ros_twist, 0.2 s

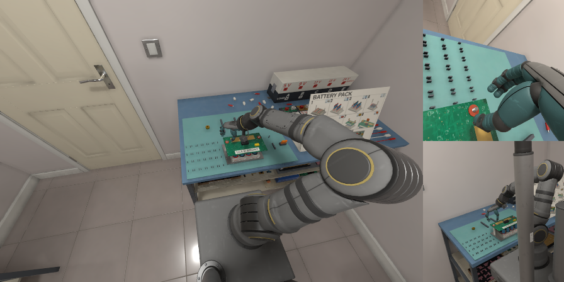R 417 -6 127, -1 5 -100, 77 64 3, 38, tips 13 15 105, 18 65 105, 3 66 105. Base. Camera 13 145 652, 60 -11 -79, -18 -98 0

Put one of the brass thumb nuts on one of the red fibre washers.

twist: {linear: {x: 0.008, y: -0.001, z: 0.005}, angular: {x: 0.00, y: 0.00, z: 0.00}}
gripper: {position: 0.032}
thumb: {thumb_x: 0.000, thumb_y: 0.009, thumb_z: 0.000}
index: {index_x: 0.000, index_y: 0.000, index_z: 0.000}
middle: {middle_x: 0.000, middle_y: -0.001, middle_z: 0.000}
cmd_vel: {linear: {x: 0.000, y: 0.000}, angular: {z: 0.00}}
